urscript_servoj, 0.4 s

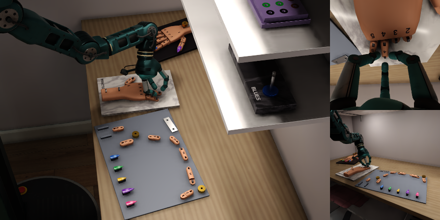R joints -28 37 50 -26 -111 -23, 545 161 45, 30 -5 -95, 60 78 14, 24, tips 0 -21 152, 17 10 152, -17 10 152. Torso joints 717. Base. Camera 336 -1238 1389, 12 69 -72, 99 -16 0
servoj([-0.4803, 0.6544, 0.8696, -0.4529, -1.9356, -0.3929])
rq_move(214)
set_thumb([0.000, -0.021, 0.152])
set_index([0.017, 0.010, 0.152])
set_middle([-0.017, 0.010, 0.152])
set_torso([0.717])
set_base([0.000, 0.000, 0.0000])

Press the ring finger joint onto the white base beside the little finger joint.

servoj([-0.4820, 0.6338, 0.9597, -0.4652, -1.9903, -0.4203])
rq_move(213)
set_thumb([0.000, -0.020, 0.152])
set_index([0.018, 0.010, 0.152])
set_middle([-0.017, 0.009, 0.152])
set_base([0.000, 0.000, 0.0003])
